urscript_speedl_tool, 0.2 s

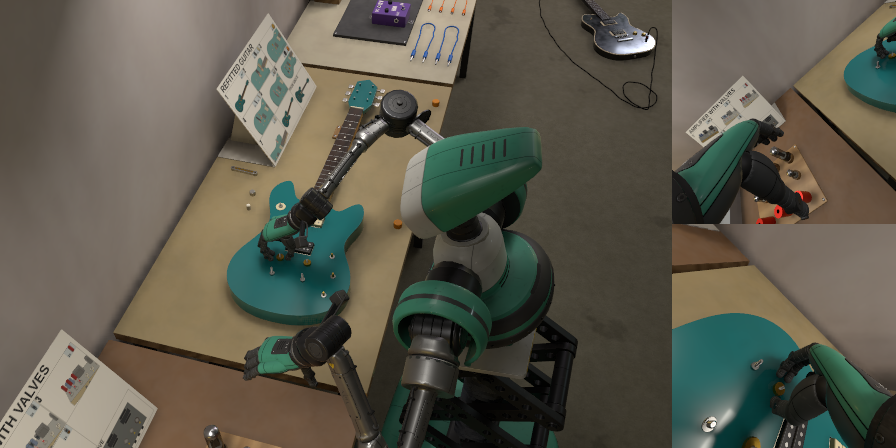R -185 1342 1127, 0 100 3, -99 0 15, 28, tips 15 24 124, 24 68 125, 6 67 125, -10 40 63, -22 40 56. L -131 1142 667, 0 100 0, 93 0 -36, 96, tips 15 12 123, 21 -106 124, 4 -106 125, -13 -107 122, -28 -104 102. Base. Camera 1400, -2 74 68, 100 3 0

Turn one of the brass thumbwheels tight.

speedl(in_tool([-0.001, -0.004, 0.001, 0.01, 0.00, -1.88]), a=5) # right
rq_move(177) # right
set_thumb([0.000, 0.000, 0.000]) # right
set_index([0.000, 0.000, 0.000]) # right
set_middle([0.000, 0.000, 0.000]) # right
set_ring([0.000, -0.001, 0.009]) # right
set_little([0.003, -0.004, 0.015]) # right
speedl(in_tool([0.000, 0.000, 0.000, 0.00, 0.00, 0.00]), a=5) # left
rq_move(0) # left
set_thumb([0.000, 0.000, 0.000]) # left
set_index([0.000, 0.000, 0.000]) # left
set_middle([0.000, 0.000, 0.000]) # left
set_ring([0.000, 0.000, 0.000]) # left
set_little([0.000, 0.000, 0.000]) # left
set_base([0.000, 0.000, 0.00])
